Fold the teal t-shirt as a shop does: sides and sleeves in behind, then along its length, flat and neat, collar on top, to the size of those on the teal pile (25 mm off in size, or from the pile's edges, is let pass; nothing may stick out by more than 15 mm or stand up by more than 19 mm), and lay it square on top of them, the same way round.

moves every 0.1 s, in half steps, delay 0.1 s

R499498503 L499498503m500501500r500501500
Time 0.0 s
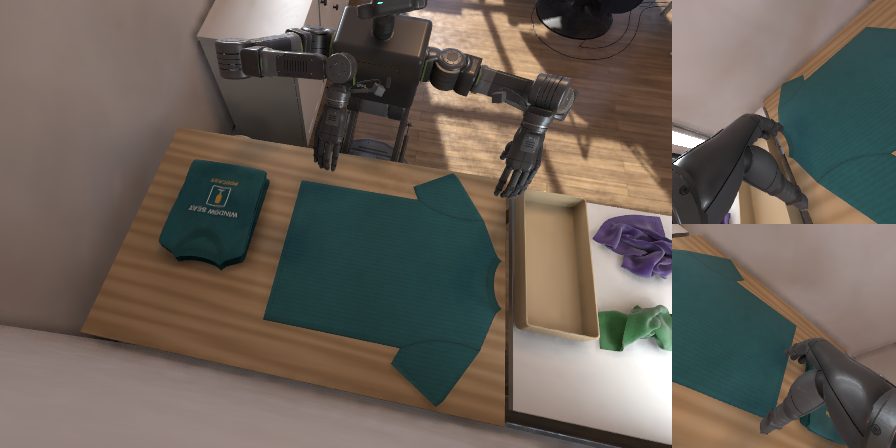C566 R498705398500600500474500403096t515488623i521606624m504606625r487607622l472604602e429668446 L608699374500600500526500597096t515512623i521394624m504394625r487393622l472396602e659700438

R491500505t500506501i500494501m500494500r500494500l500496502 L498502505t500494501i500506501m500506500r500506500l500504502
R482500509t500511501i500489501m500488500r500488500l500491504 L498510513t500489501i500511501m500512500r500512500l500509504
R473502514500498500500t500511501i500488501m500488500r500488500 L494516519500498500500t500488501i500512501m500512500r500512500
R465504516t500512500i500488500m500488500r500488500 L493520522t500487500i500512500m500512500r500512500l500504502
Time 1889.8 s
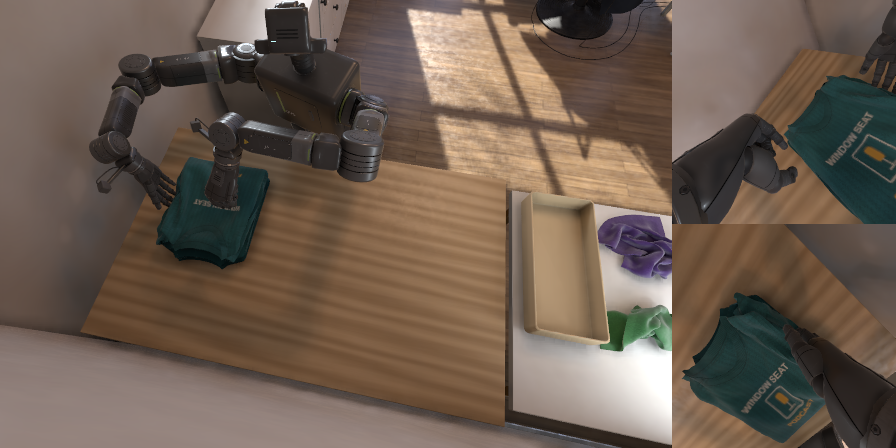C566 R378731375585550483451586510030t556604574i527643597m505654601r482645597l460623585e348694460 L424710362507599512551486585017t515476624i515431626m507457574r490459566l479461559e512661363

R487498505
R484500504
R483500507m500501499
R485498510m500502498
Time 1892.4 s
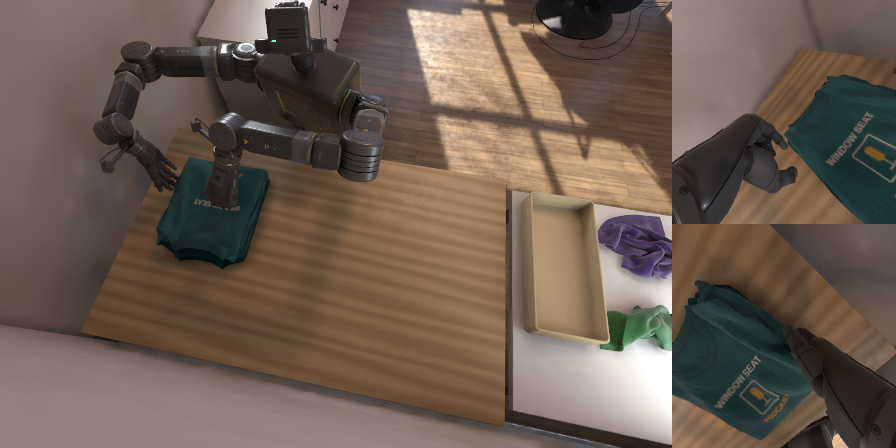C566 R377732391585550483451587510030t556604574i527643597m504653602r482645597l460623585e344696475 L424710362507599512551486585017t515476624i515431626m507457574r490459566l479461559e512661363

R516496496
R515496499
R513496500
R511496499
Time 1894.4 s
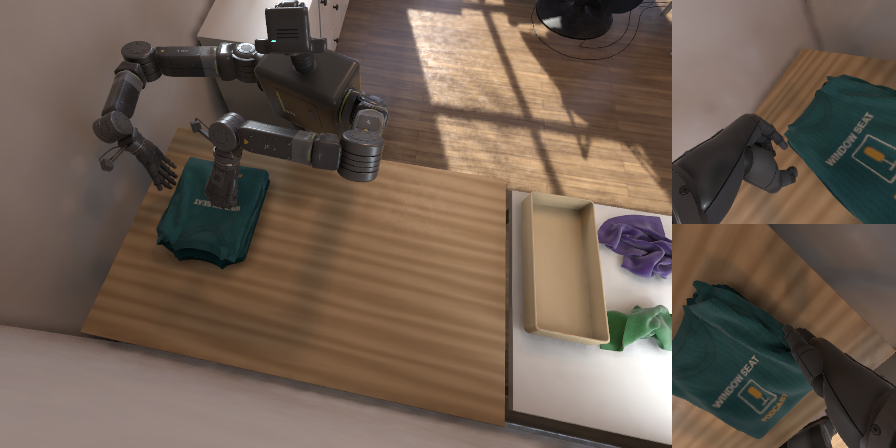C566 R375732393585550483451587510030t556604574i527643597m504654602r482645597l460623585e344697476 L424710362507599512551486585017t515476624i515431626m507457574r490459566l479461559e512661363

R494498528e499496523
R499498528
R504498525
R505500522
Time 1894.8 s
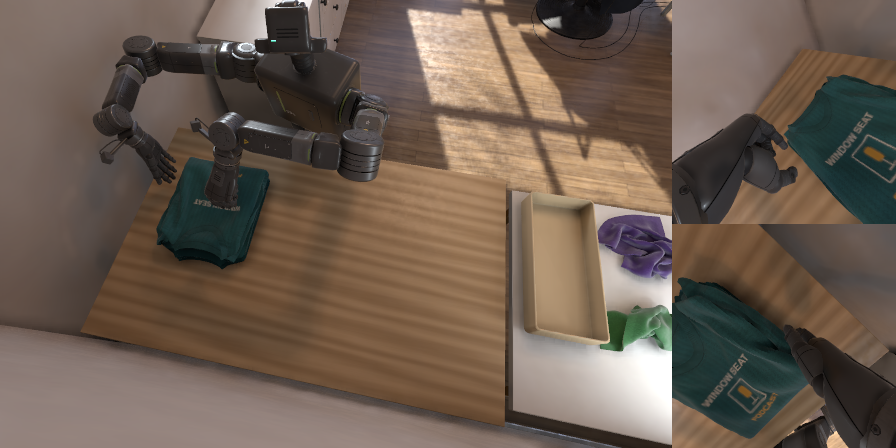C566 R374732398585550483451587510030t556604574i527643597m504654602r482645597l460623585e344696482 L424710362507599512551486585017t515476624i515431626m507457574r490459566l479461559e512661363

R507498521
R507498521
R509496520
R507496512
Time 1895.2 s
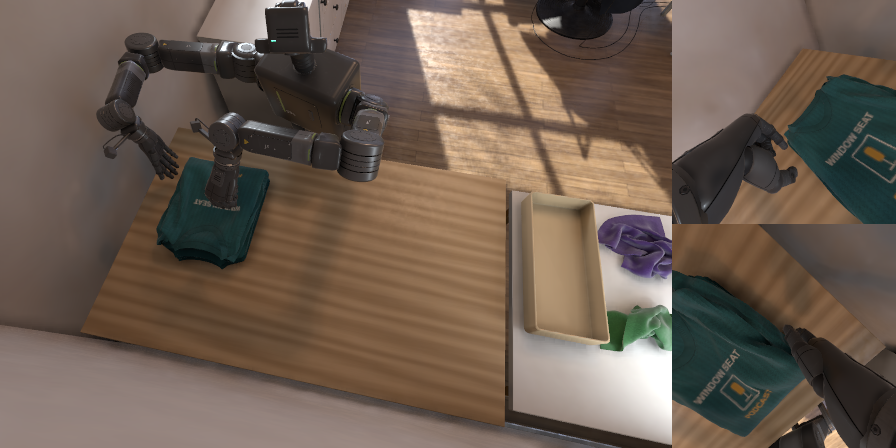C566 R375732403585550483451587510030t556604574i527643597m504654602r482645597l460623585e343697487 L424710362507599512551486585017t515476624i515431626m507457574r490459566l479461559e512661363

hold
hold
hold
hold
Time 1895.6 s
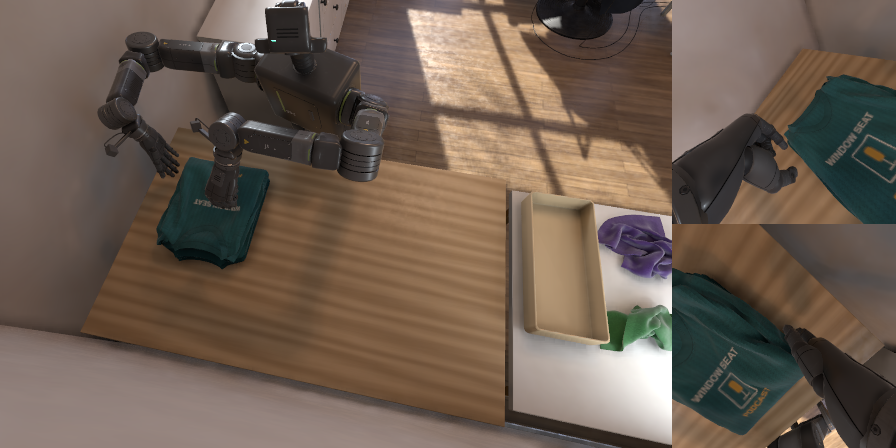C566 R375732404585550483451587510030t556604574i527643597m504654602r482645597l460623585e343697488 L424710362507599512551486585017t515476624i515431626m507457574r490459566l479461559e512661363

R507498501
R515498499
R519498497
R519498497
R517496498
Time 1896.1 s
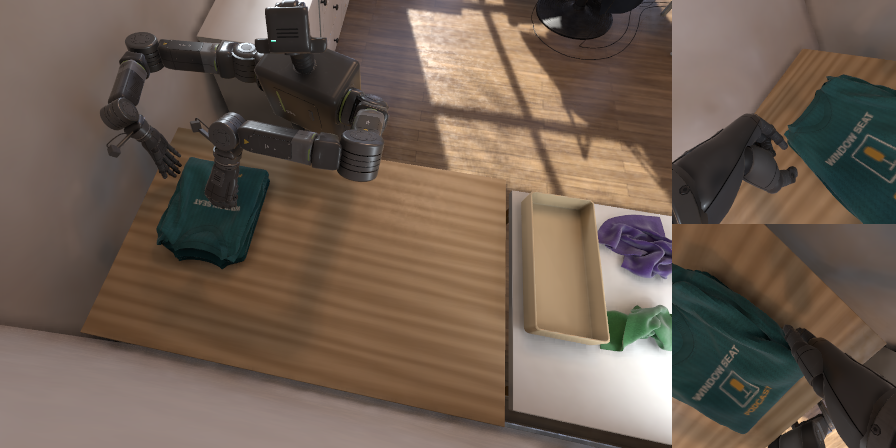C566 R377732403585550483451587510030t556604574i527643597m504654602r482645597l460623585e343697487 L424710362507599512551486585017t515476624i515431626m507457574r490459566l479461559e512661363

R517496498
R517496498
R517496498
R515496499
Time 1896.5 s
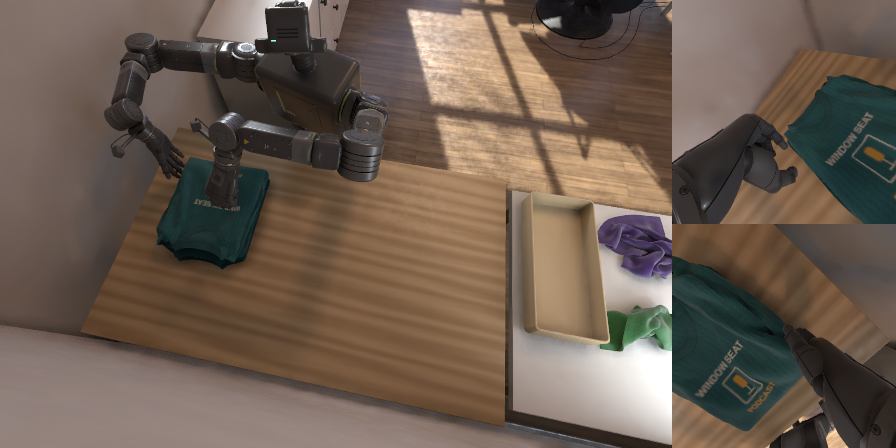C566 R380732403585550483451587510030t556604574i527643597m504654602r482645597l460623585e343697486 L424710362507599512551486585017t515476624i515431626m507457574r490459566l479461559e512661363

R513496500
R511496499
R511496499
R509496500
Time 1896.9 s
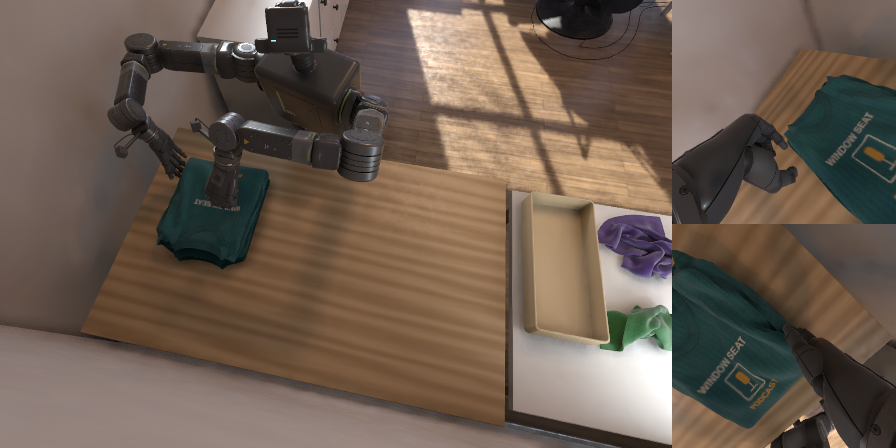C566 R383732402585550483451587510030t556604574i527643597m504654602r482645597l460623585e343697485 L424710362507599512551486585017t515476624i515431626m507457574r490459566l479461559e512661363

R507496501
hold
hold
hold
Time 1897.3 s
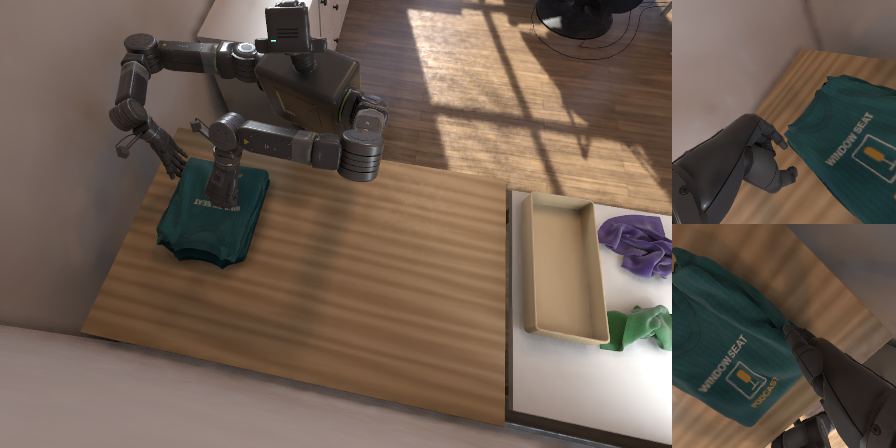C566 R384731402585550483451587510030t556604574i527643597m504654602r482645597l460623585e343697485 L424710362507599512551486585017t515476624i515431626m507457574r490459566l479461559e512661363

hold
R498498501
R492498502
R487498505
R485496506
R484496504
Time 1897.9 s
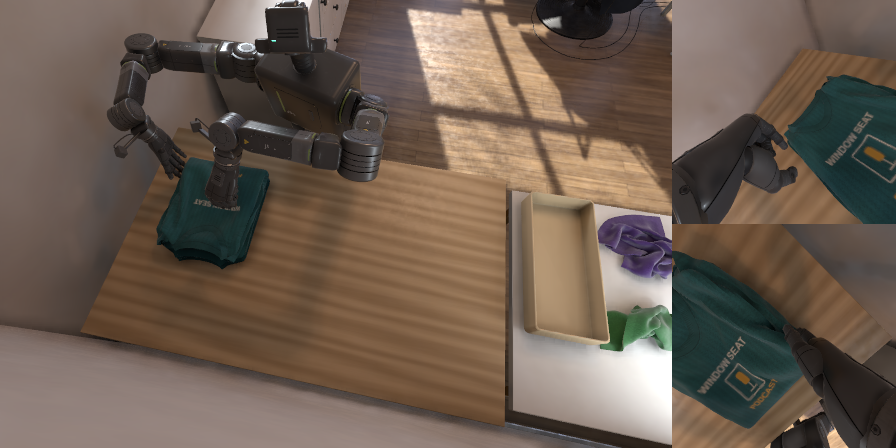C566 R382731402585550483451587510030t556604574i527643597m504654602r482645597l460623585e343697486 L424710362507599512551486585017t515476624i515431626m507457574r490459566l479461559e512661363

R486496503
R488492499
R488488499
R488486499
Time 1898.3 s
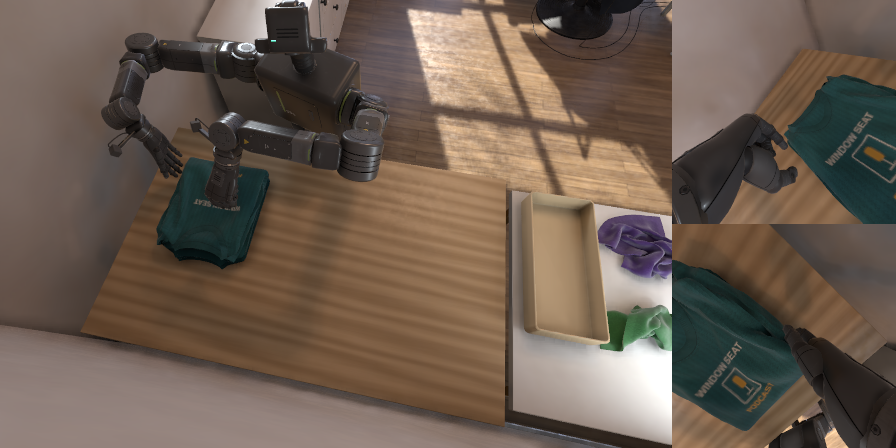C566 R378731403585550483451587510030t556604574i527643597m504654602r482645597l460623585e343697487 L424710362507599512551486585017t515476624i515431626m507457574r490459566l479461559e512661363

R490484498
R495488498
hold
hold
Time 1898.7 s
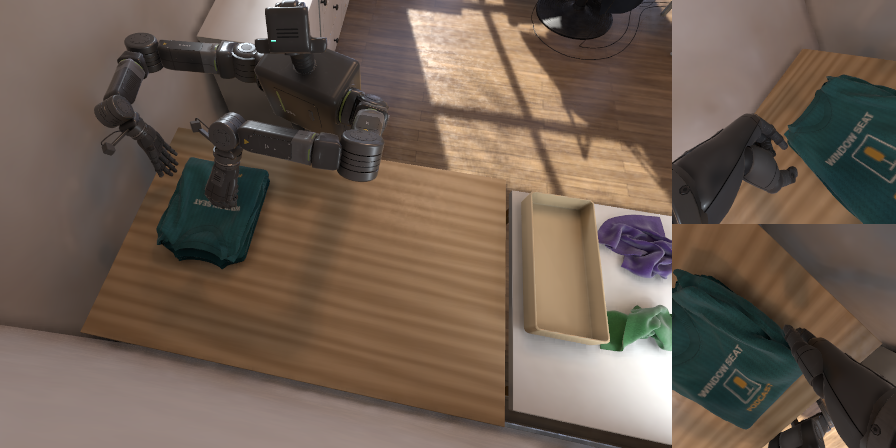C566 R376728402585550483451587510030t556604574i527643597m504654602r482645597l460623585e343697486 L424710362507599512551486585017t515476624i515431626m507457574r490459566l479461559e512661363

hold
R506478494500494504500
R508460489500490509500e503476471
R508448485502486512500e505468463
R508446485502484512500e507470458
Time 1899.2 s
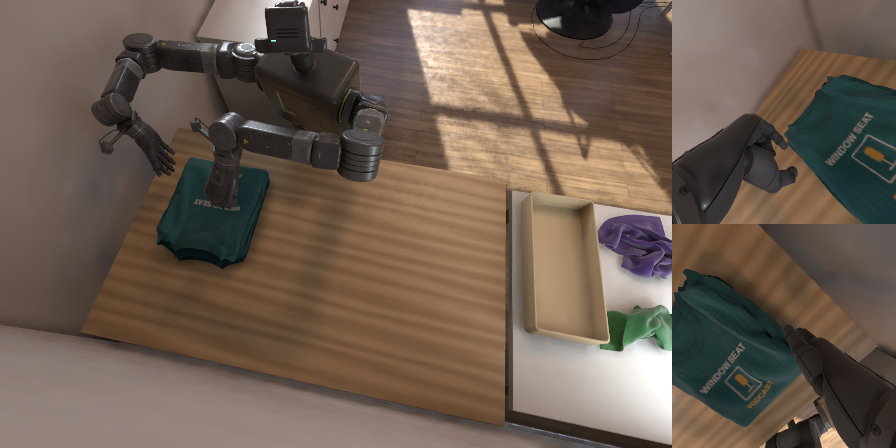C566 R376724401584553487447585508030t556604574i527643597m504654602r482645597l460623585e344693481 L424710362507599512551486585017t515476624i515431626m507457574r490459566l479461559e512661362

R505452484500484513500e508470460
R503464485500482513500
R501476486499480514500
R501486484497478515500
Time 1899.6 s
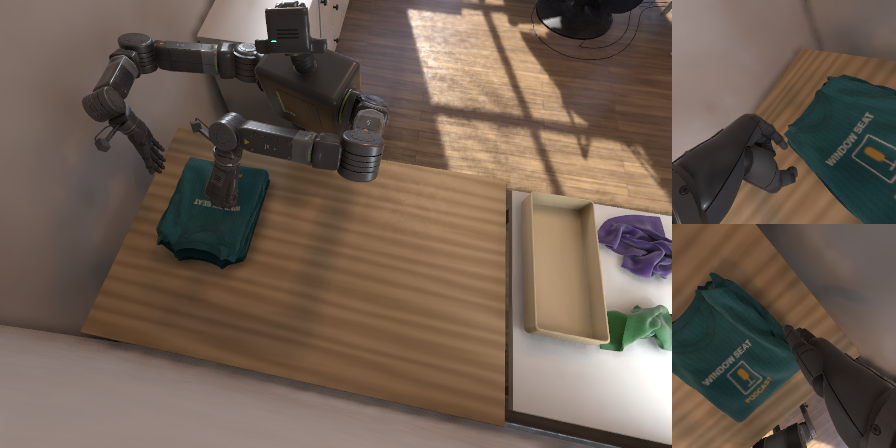C566 R376716398580560497440580502030t556604574i527643597m504654602r482645597l460623585e345688475 L424710362507599512551486585017t515476624i515431626m507457574r490459566l479461559e512661363

R496492484494476514500
R493492483494474514500
R492492484493472517500
R490492485493472517500
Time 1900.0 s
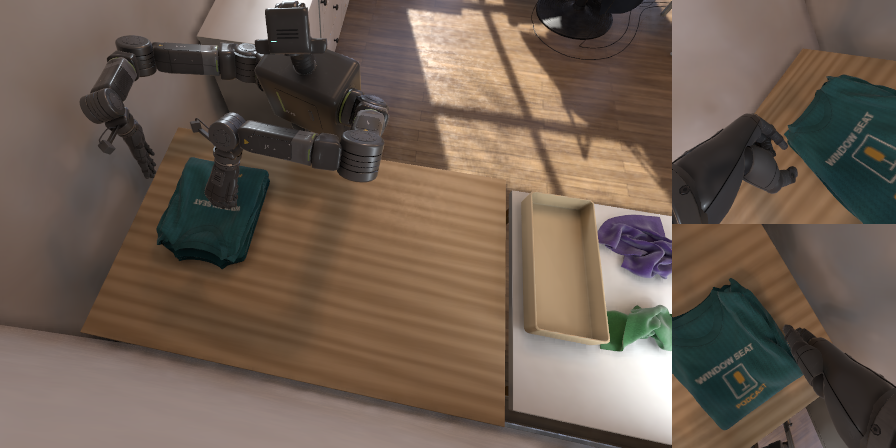C566 R375714395572569509432573488030t556604574i527643597m504654602r482645597l460623585e347686469 L424710362507599512551486585017t515476624i515431626m507457574r490459566l479461559e512661363

R487492484493472517500
R484494483493470517500
R484494483493470517500
R484494486491470518500
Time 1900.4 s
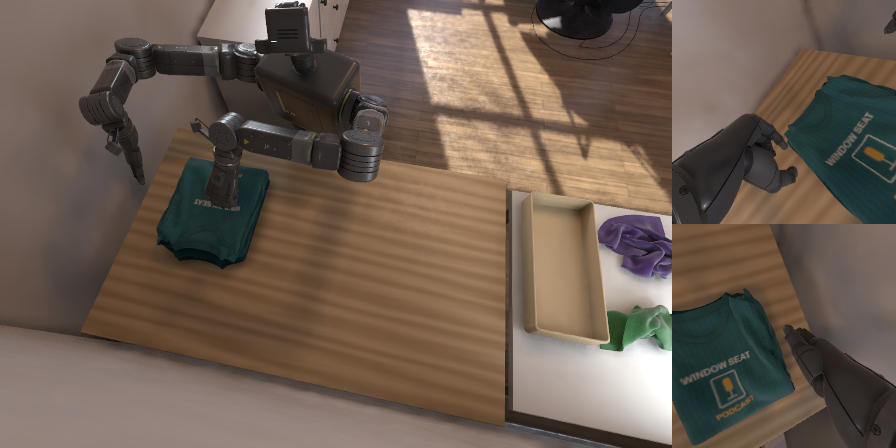C566 R370713391557579521428561466030t556604574i527643597m504654602r482645597l460623585e349684464 L424710362507599512551486585017t515476624i515431626m507457574r490459566l479461559e512661363

R485494488491470518500e504490495
R485494488491470518500e505488493
R485492488492468520500
R485494488492468520500
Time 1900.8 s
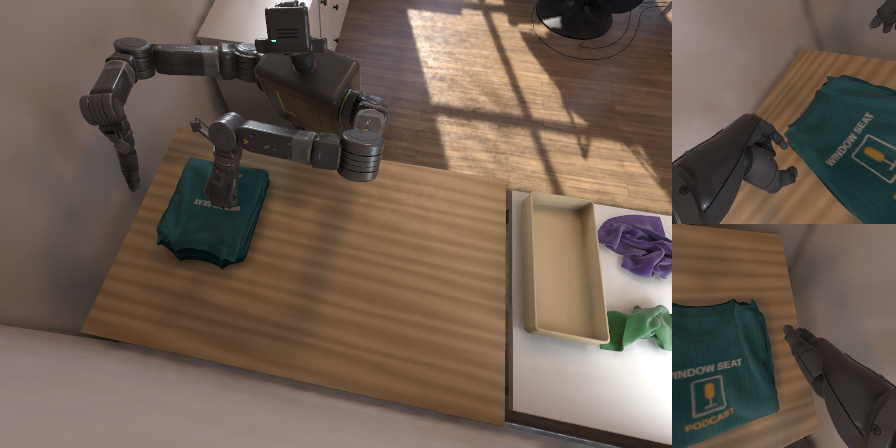C566 R365713389541587527431549447030t556604574i527643597m504654602r482645597l460623585e350682463 L424710362507599512551486585017t515476624i515431626m507457574r490459566l479461559e512661363

R485492490490468515500
R486494491489468508500
R487494493489468506500
R486494491488468507500
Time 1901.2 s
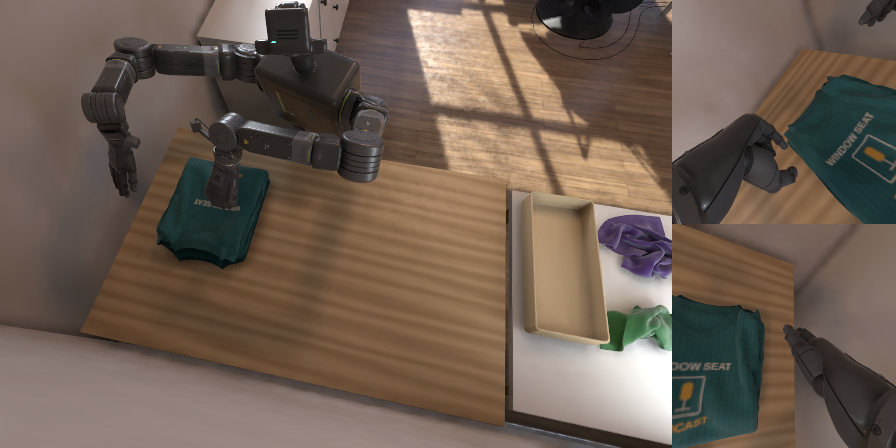C566 R361712386526592529440539430030t556604574i527643597m504654602r482645597l460623585e349682464 L424710362507599512551486585017t515476624i515431626m507457574r490459566l479461559e512661363

R487494493487468505500
R488494495488468504500
R488494495489470506500
R488494495489472506500
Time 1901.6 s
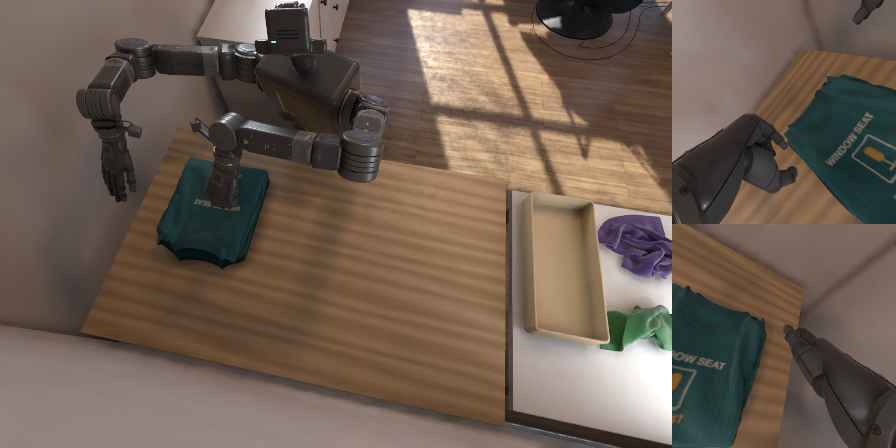C566 R358711385516595526458531414030t556604574i527643597m504654602r482645597l460623585e348685466 L424710362507599512551486585017t515476624i515431626m507457574r490459566l479461559e512661363

R488494495490474503500e499504514
R489494497490474503500
R490492498491476505500
R493496499491478505500
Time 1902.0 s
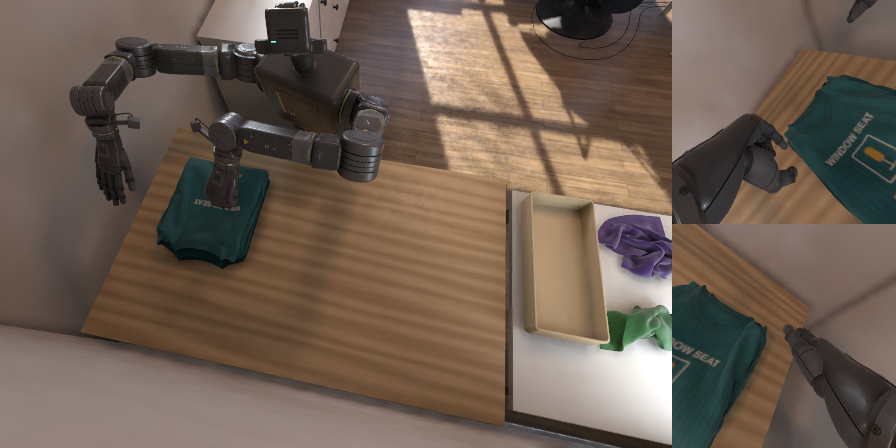C566 R354711383507598521478522405030t556604574i527643597m504654602r482645597l460623585e347686469 L424710362507599512551486585017t515476624i515431626m507457574r490459566l479461559e512661363

R492494498493480504500
R493494499493480504500
R495494498492482502500
R496496500494486501500
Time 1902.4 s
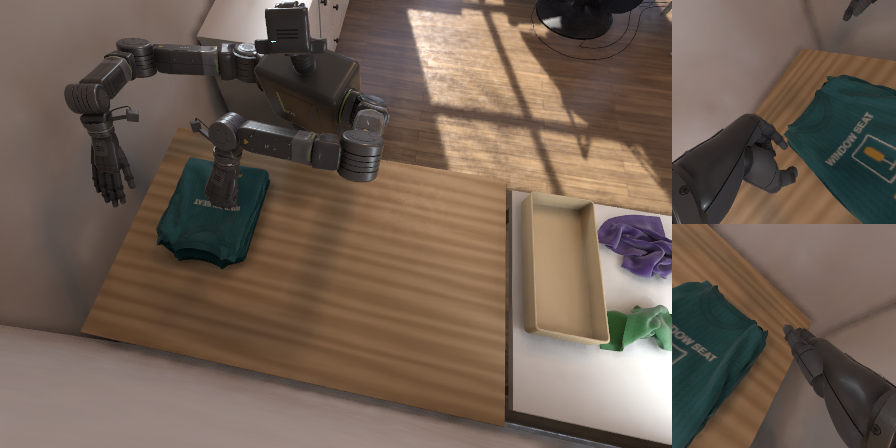C566 R352710382502599517491517402030t556604574i527643597m504654602r482645597l460623585e346687470 L424710362507599512551486585017t515476624i515431626m507457574r490459566l479461559e512661363

R498496501496492502500
hold
hold
Rm500502497
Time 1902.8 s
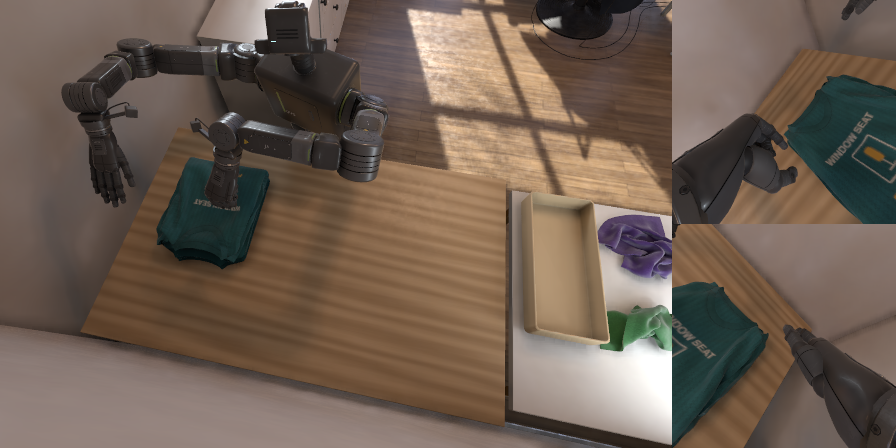C566 R351710382500599514498514401030t556604574i527643597m504654602r482645597l460623585e346688471 L424710362507599512551486585017t515476624i515431626m507457574r490459566l479461559e512661363

Rt510492504i497496505m500498502r500498502
Rt522468520i493484515m499455524r501479516l501492508
Rt514438538i491472522m500409510r504427519l506459519
Rt480415545i492473519m502402472r507402484l515425502
Rt442414530i495477512m503439449r506423455l516429471
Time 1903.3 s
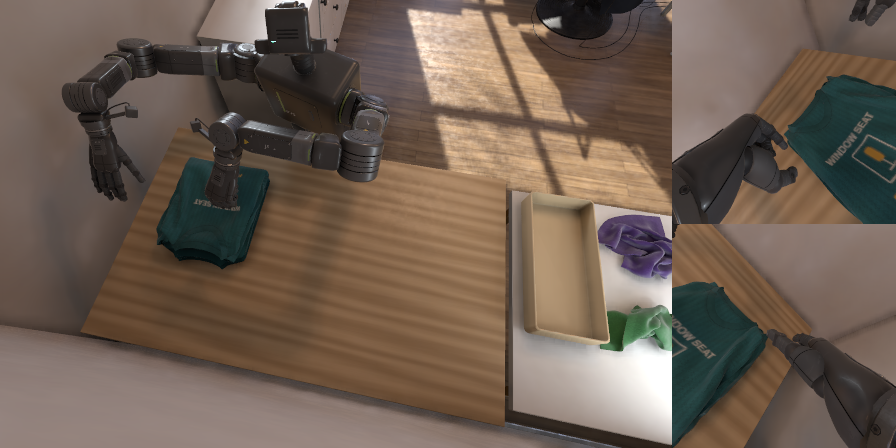C566 R351710382500599514497514401027t576575593i520628611m503605627r484616616l462610596e346688471 L424710362507599512551486585017t515476624i515431626m507457574r490459566l479461559e512661363

Rt449443513m502480465r504468455l505459459
Rt466470499l506489473
Rm500499495r500499493l504500489
Rt494496499r500500495l502500495
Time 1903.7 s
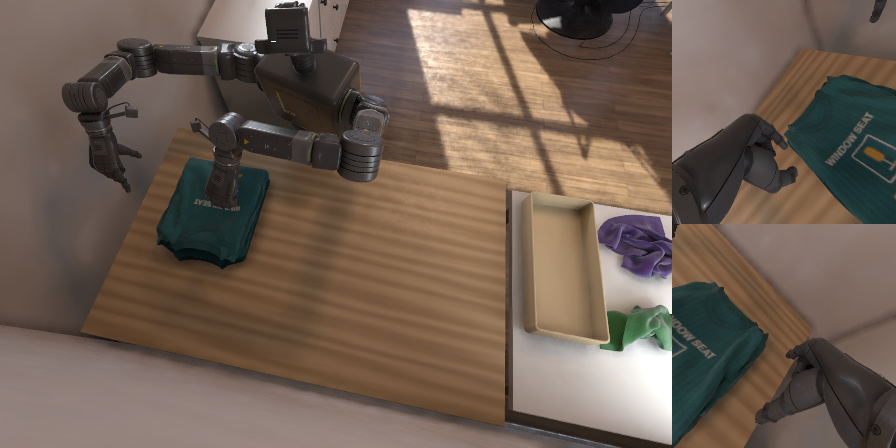C566 R351710382500599514497514401066t522492624i515602625m506544579r490540571l477539564e346688471 L424710362507599512551486585017t515476624i515431626m507457574r490459566l479461559e512661363

R503498501t497503501i500498500 Lt500503500i500497500
R501498502500498500500t498510501i499493500 L495500498500504500500
R499500503499496498500t499513501i500490500 L485500497498510501500
R497502504499494498500t500512500i500493499 L478502496499514503500
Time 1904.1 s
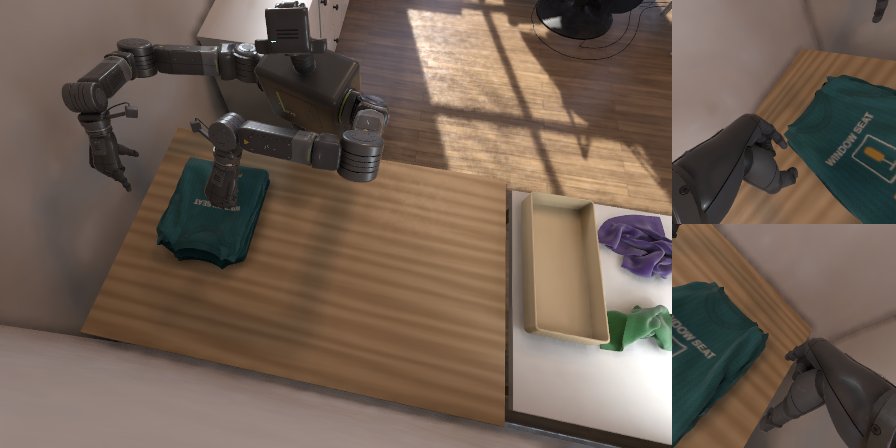C566 R350710382500599514498514401063t515492624i515597626m506544575r490540567l479539560e346689471 L424710362507599512552486584020t515478624i515428626m507457574r490459566l479461559e512661362

R498502505499492498500t500511499i500492499 L477502494497514504500
R498502505499492498500t500512500i500489500 L474504493497514504500
R498502505499492498500t500513500i500488500 L472504494497516504500
R497502506496492497500t500512500i500488500 L469506494497518504500
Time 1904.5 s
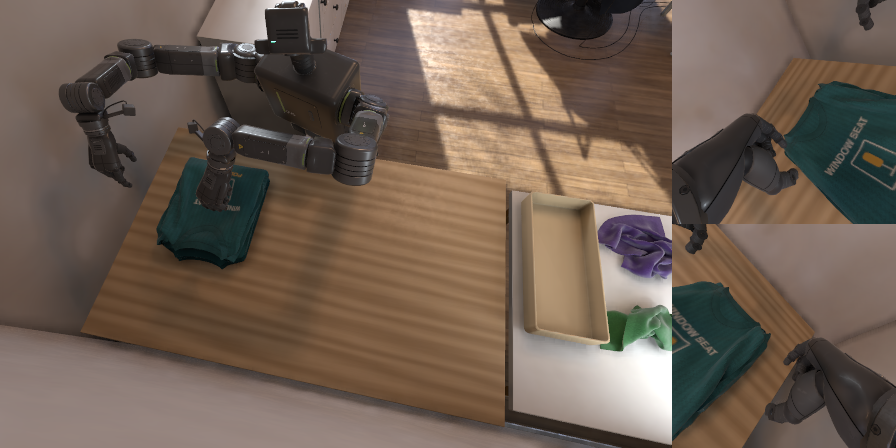C566 R349711383501599513503513401042t515508624i515585625m506544575r490540567l479539560e345690472 L418711360507599509561488578022t515479624i515428626m507457574r490459566l479461559e509663362

R498502508496492497500t500502500i500497500r500500499 L467508493496520505500
R498504508498490496500t500513498i501486498m500500497r500500498l500500498 L465510494496520505500
R498504508498490496500t500501500i500497500m500500499r500500499l501500500 L463510495497522504500
R497504506498490496500t500503500l500500501 L460512494498522505500
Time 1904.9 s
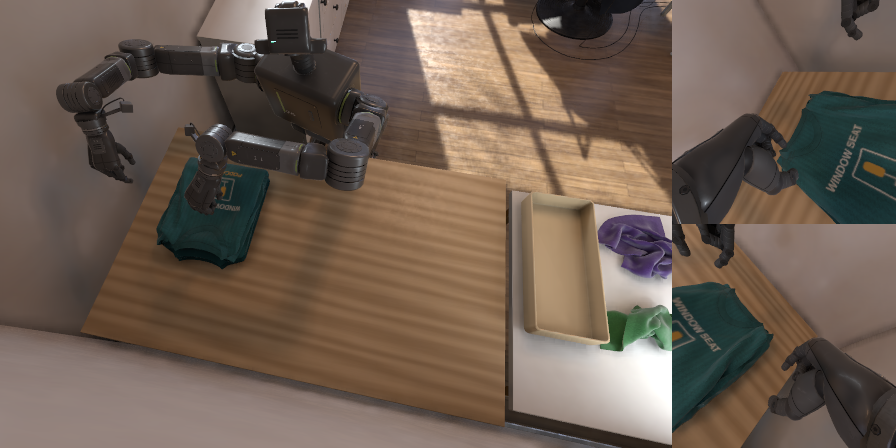C566 R348712385503599511511511401021t515521624i516570625m506544573r490540565l479539559e345692474 L409714359506600506573492568022t515479624i515428626m507457574r490459566l479461559e503668360

R498504508496490497500t500506499i500494499l500500501 L460512494497522506500e474518498
R498504508496488497500t500500501i500501500m500500501r500500501 L459514495496524505500e475518500
R497504511496488497500 L459514495496524505500
R496506509498488496500 L457516496497524506500
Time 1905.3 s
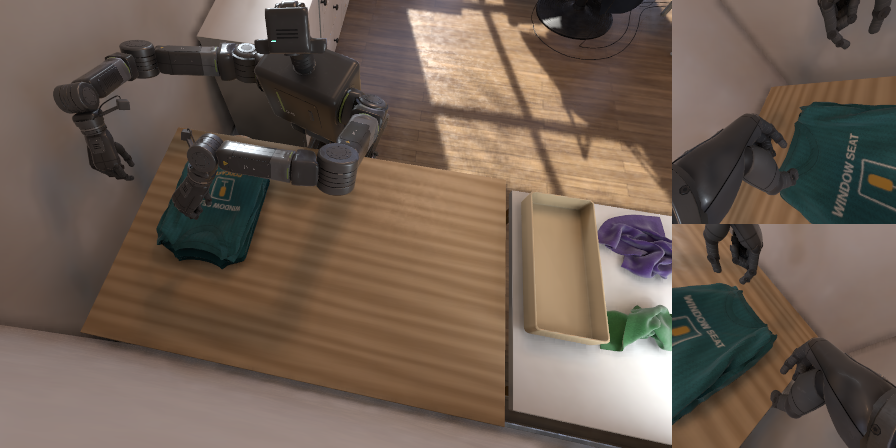C566 R347713386504599509518508402016t515525624i516567625m506544574r490540566l478539560e344693476 L401716357504600503583495556022t515479624i515428626m507457574r490459566l479461559e499671360

R498506508498488496500t500499500 L457516496497524506500
R499508507499488498500 L457516496497524506500
R500506509497490499500 L458516497497524504500
R500506509496490497500 L457518500499522503500
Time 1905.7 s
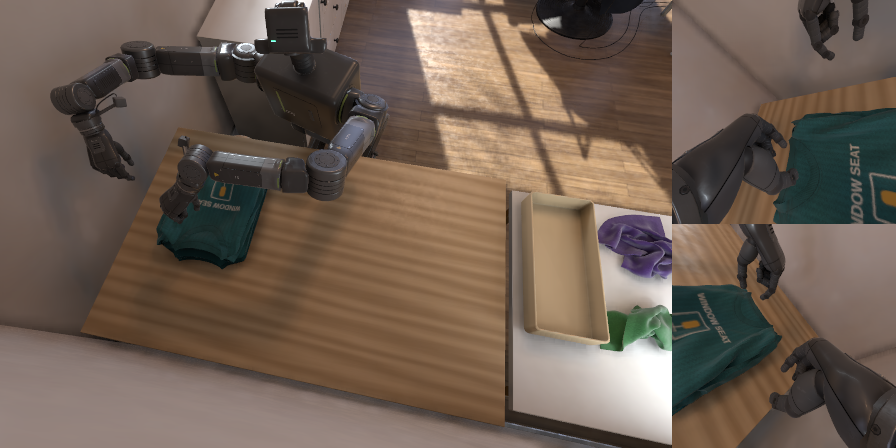C566 R346716387505599508527507404021t515521625i516572625m506544574r490540566l478539560e344695477 L390720356500600500592500540022t515479624i515428626m507457574r490459566l479461559e492677360

R501506511498488496500 L457520500500520504500
R500506509498488496500 L459520499500520504500
R500506509497490499500 L463520499499520503500
R500506509497490499500 L464520501497520504500
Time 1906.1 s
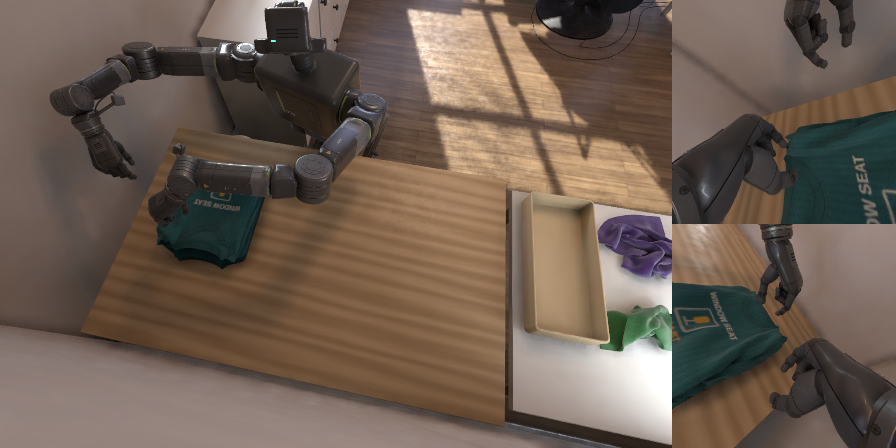C566 R345717389507600507535504407021t515521625i516572625m506544574r490540566l478539560e344697478 L380725356498600500597501524022t515479624i515428626m507457574r490459566l479461559e483685361

R502506508499490498500 L465520503497518504500
R502504508498492496500 L467520502499516503500
R502504508499492498500 L469518501499516503500
R501504506499492498500 L471518502499514503500
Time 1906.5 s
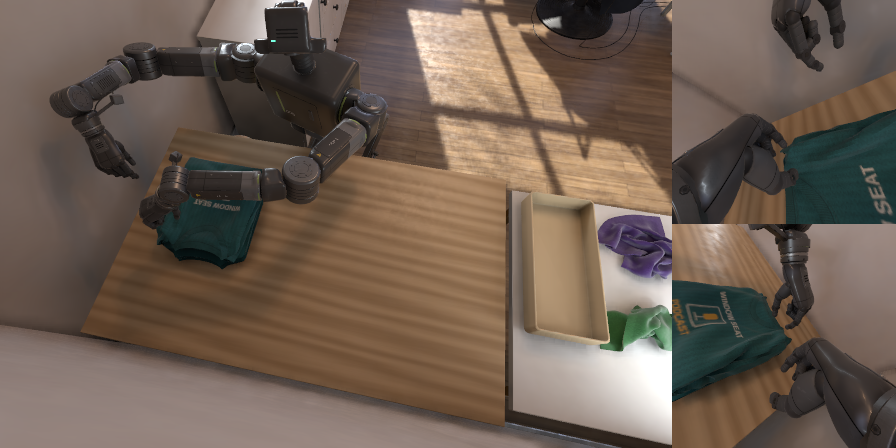C566 R345719391508599506542502409021t515521625i516572625m506544574r490540566l478539560e343698479 L372730356497600500599503511022t515479624i515428626m507457574r490459566l479461559e475691365

R503504505499492498500 L476516501499512503500
R503504505499494498500 L479514502501512502500
R501502506499496498500 L481510503499510503500
L490506503499506503500
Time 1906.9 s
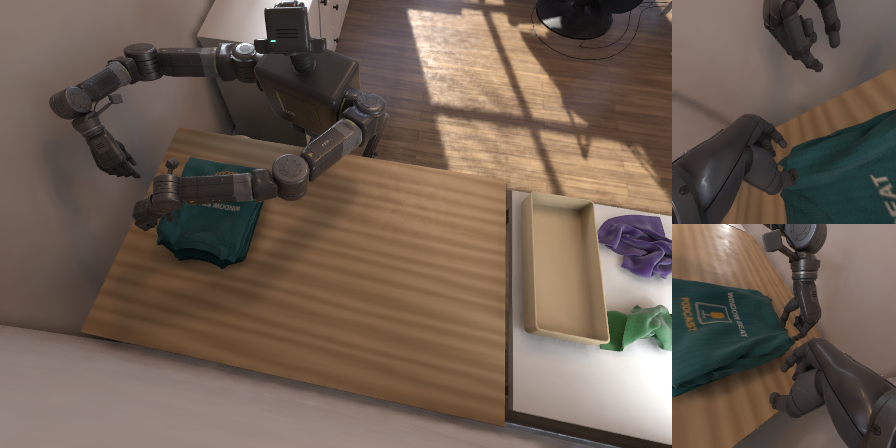C566 R345721392509599506547501412021t515521625i516572625m506544574r490540566l478539560e343699479 L366734356496600500600504500022t515479624i515428626m507457574r490459566l479461559e468696370

R504498503
hold
hold
hold
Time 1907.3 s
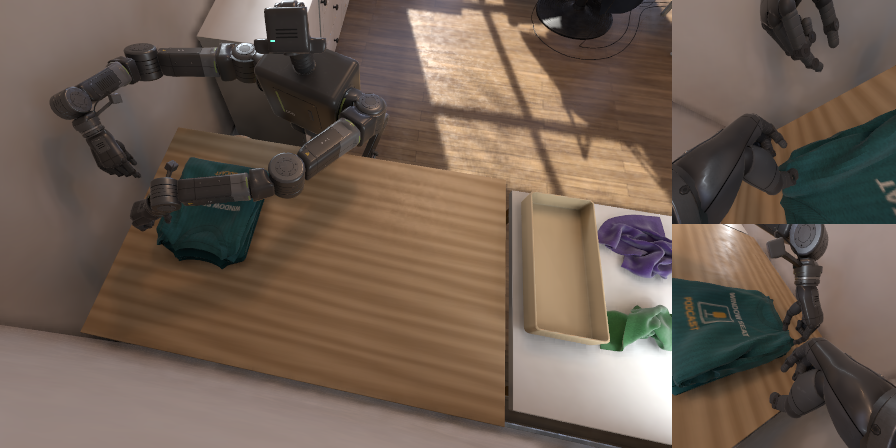C566 R345721392510599505548500412021t515521625i516572625m506544574r490540566l478539560e343700480 L364735356495600500600505498022t515479624i515428626m507457574r490459566l479461559e466697372

hold
L503504501
R503496501 L500510500499500498500
L500516500
L500518500
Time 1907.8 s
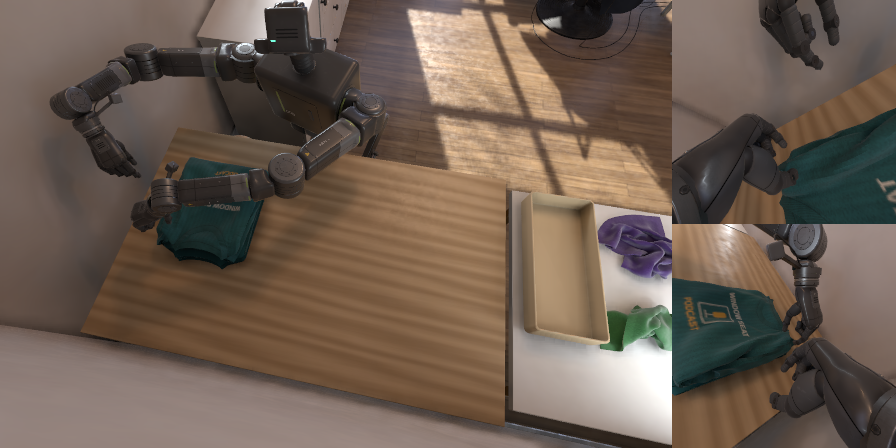C566 R345721392510599505548500412021t515521625i516572625m506544574r490540566l478539560e343700480 L364736356495600500600505498022t515479624i515428626m507457574r490459566l479461559e465698372

L500520500501500497500
L500520500
L500520500
L502520499499500498500
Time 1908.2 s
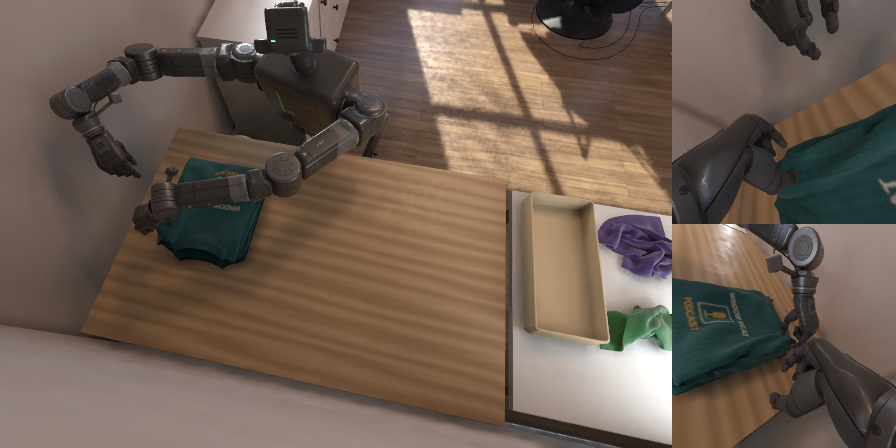C566 R345721392510599505548500412021t515521625i516572625m506544574r490540566l478539560e343700480 L363741355497600500600503498022t515479624i515428626m507457574r490459566l479461559e463700374

L503516501
L503512501499500498500
hold
hold
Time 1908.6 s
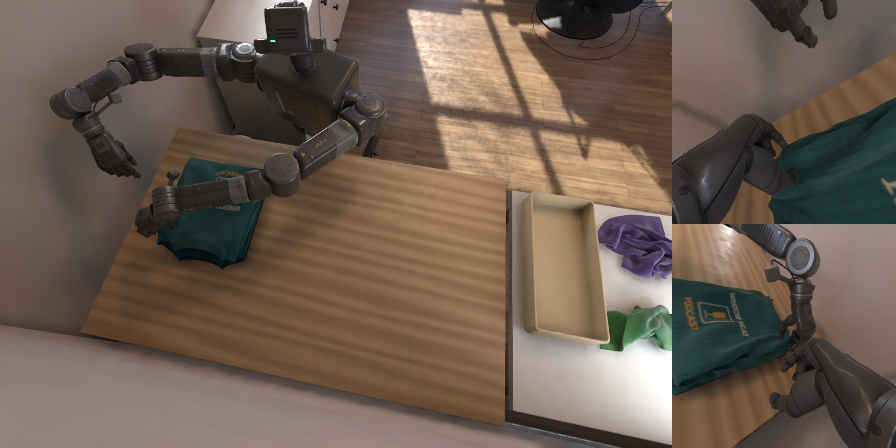C566 R345721392510599505548500412021t515521625i516572625m506544574r490540566l478539560e343700480 L362745355498600500600502498022t515479624i515428626m507457574r490459566l479461559e462702376

hold
hold
L505498502
hold
L505496502
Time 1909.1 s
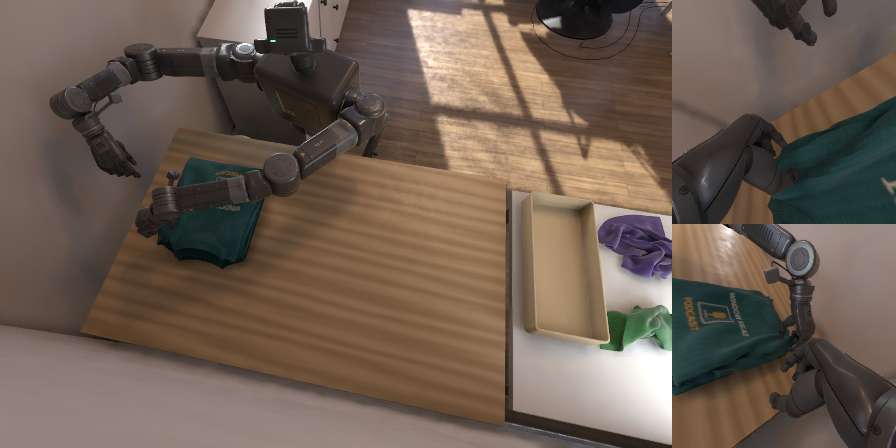C566 R345721392510599505548500412021t515521625i516572625m506544574r490540566l478539560e343700480 L363745355498600500600502498022t515479624i515428626m507457574r490459566l479461559e462702375

L505496502
hold
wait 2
Lt500497500i500503500
Lt500495500i500506500
